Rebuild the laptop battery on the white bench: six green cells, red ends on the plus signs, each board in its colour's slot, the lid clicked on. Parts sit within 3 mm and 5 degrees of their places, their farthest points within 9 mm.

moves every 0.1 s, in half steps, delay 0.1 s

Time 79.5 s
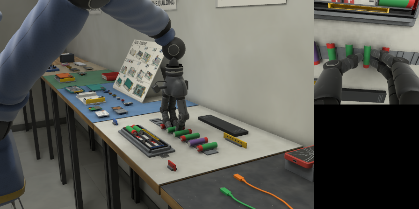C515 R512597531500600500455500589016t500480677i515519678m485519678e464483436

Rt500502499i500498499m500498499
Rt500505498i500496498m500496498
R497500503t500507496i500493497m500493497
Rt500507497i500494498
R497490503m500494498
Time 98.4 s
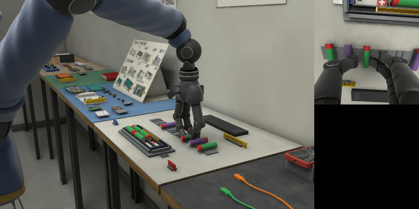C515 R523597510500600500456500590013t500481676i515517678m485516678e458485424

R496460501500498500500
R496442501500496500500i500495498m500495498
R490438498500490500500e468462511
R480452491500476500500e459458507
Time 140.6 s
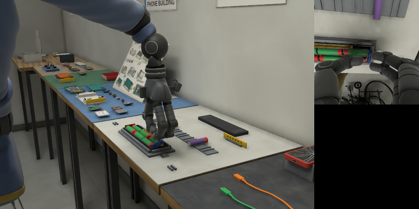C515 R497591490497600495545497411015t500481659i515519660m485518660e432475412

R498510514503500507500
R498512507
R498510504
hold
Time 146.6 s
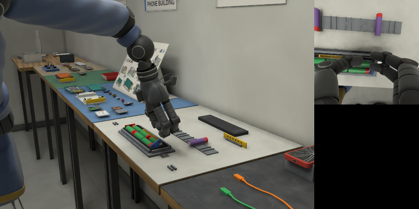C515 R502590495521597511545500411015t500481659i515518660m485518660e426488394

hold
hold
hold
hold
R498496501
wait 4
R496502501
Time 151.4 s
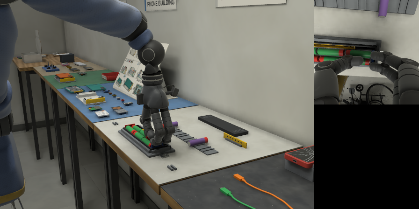C515 R495595490500600500544500410015t500481659i515519660m485519660e431480405

R555470514497542500500i500499499m500499499
R581484517497560500500m500499499
R596494520497570500500
R602498521497576500500
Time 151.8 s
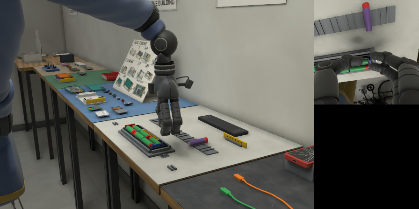C515 R507589493500600498516498401015t500481659i515518660m485518660e436476413

R604496521496578498500
R603496522496578498500
R603496522497576497500
R604498521499578498500
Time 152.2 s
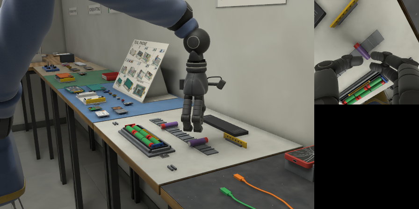C515 R532589497497600496455495411015t500481659i515518660m485518660e454476432

R600500519497574500500
R591508517497568500500e570534562
R569516516499552498500
R545522508500534500500
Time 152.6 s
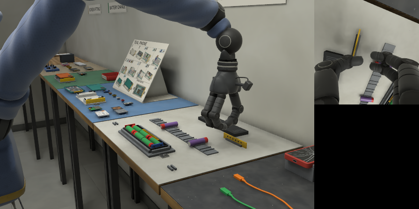C515 R550590501494600496420492441015t500481659i515518660m485518660e464479443

R521516504502518499500
R505506503
hold
hold
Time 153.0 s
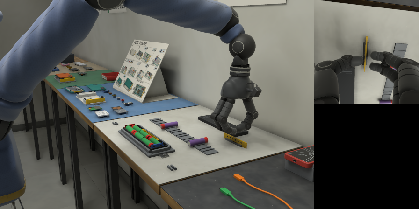C515 R557594502493600497411492456015t500481659i515518660m485518660e470483446

R497498500
hold
hold
R497496500
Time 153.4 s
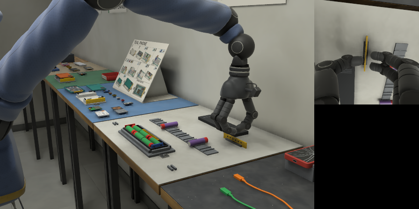C515 R557594502493600497411493455015t500481659i515518660m485518660e470483446

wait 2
R497504500
R497510500497500500500
R499518498
R497522500
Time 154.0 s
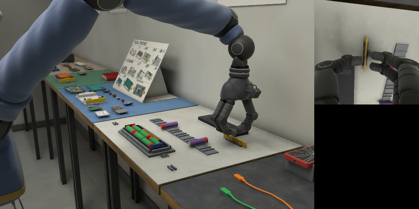C515 R557596502493600496411492455015t500481659i515518660m485518660e470484446

R496520498
R497512500
R498504501
hold
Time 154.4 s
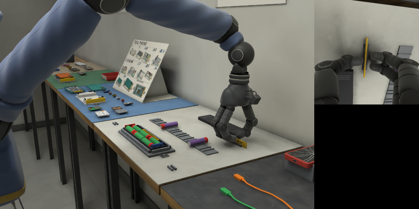C515 R557600502493600496411492455015t500481659i515518660m485518660e472486445

hold
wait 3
R497496503
hold
hold
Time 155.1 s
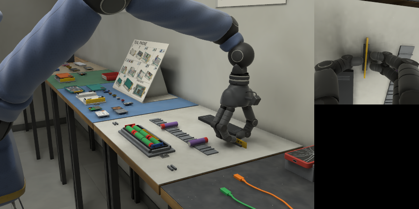C515 R557601502493600496411492455015t500481659i515518660m485518660e472486445

hold
Rt500505500i500495500m500495500
hold
Rm500495500
Rt500504500i500495500m500495500
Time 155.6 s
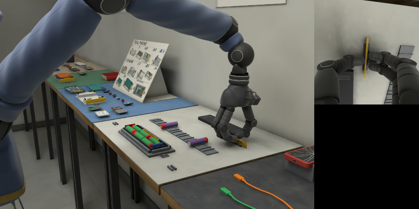C515 R557601502493600496411492455007t500485659i515514660m485514660e472486445

Ri500495500m500495500
Rt500504500i500495500m500495500
Rt500499500i500500499m500499500
Rt500501498i500499499m500499499
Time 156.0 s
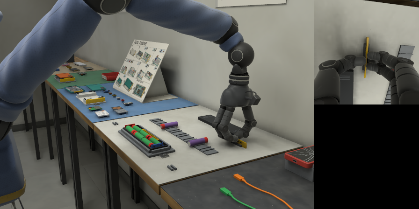C515 R557600502493600496411492455000t500487659i515510660m485510661e472486445

Rt500503497i500498498m500498498
Rt500505497m500497498
R497486500t500504498i500497499
R497470500t500504498m500497498
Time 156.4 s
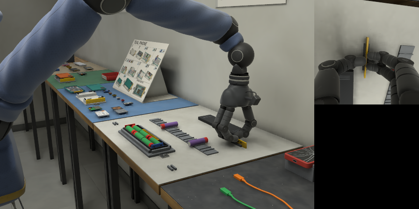C515 R557601502493600496411492455000t500488658i515510659m485510660e472486445

R496452501i500496499
R491440502
R477442506
R456456510t500504498
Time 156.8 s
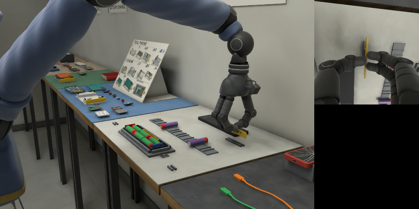C515 R556591502494600496411493455000t500488658i515509660m485510660e469482446

R430474512
R409488514e475502450
R395496520
R392498523
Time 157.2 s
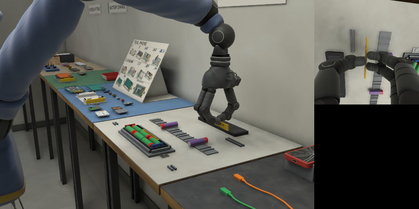C515 R541587505494600496411493455000t500488658i515509660m485510660e462478440

R390498522e458478470
R390496522e456476474
R388494523e464490468
R388498521
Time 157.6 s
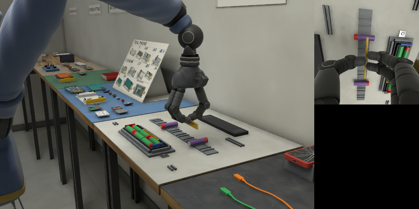C515 R518586510495600495411493455000t500488658i515509660m485510660e453475432

R395502520
R403508519
R423516516
R448522511
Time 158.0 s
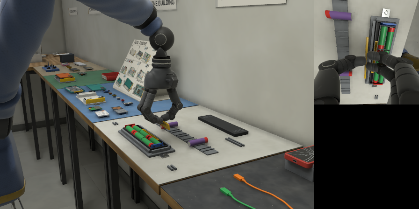C515 R497588513495600495411493455000t500488658i515509660m485510660e447475425

R472520507
R488510504
R496500501
R497498500501500502500
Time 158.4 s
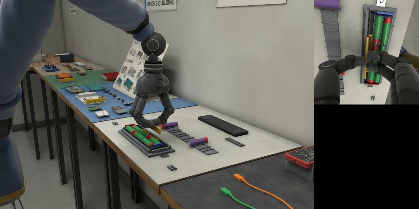C515 R493592515494600496411492455000t500488658i515509660m485510660e448477423

hold
R494496499
R490498498
R489502496
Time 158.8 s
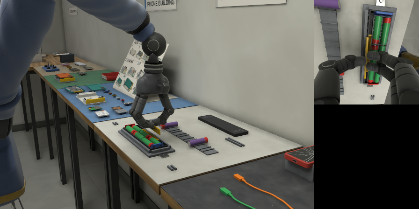C515 R492592514493600496411492455000t500488658i515509660m485510660e448477422

R489508496500502500500
R490512498
R493514498
R497514500
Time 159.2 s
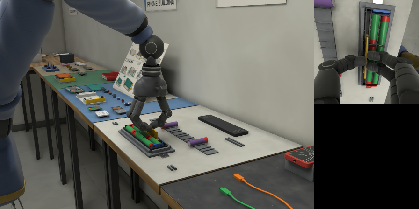C515 R490594514493600496411492456000t500488658i515509660m485510660e448479421

R498510501
R498504501
R497502500
hold
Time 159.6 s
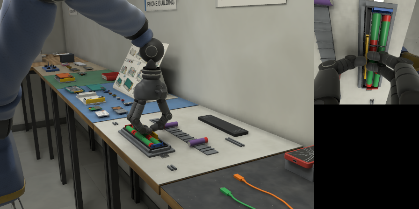C515 R490596513493600496411492456000t500488658i515509660m485510659e449479421

hold
Ri500496498m500497500
Rt500502499i500498499m500498500
Rt500500499i500499500m500499500
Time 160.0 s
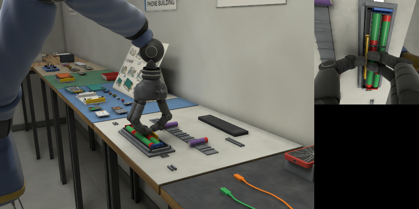C515 R490596513493600496411492456000t500488658i515509660m485510659e449480421

Rt500498500i500502500m500501500
Rt500497500i500503500m500503500
R498494501t500496500i500505500m500505500
R498484501t500494500i500508500m500508500
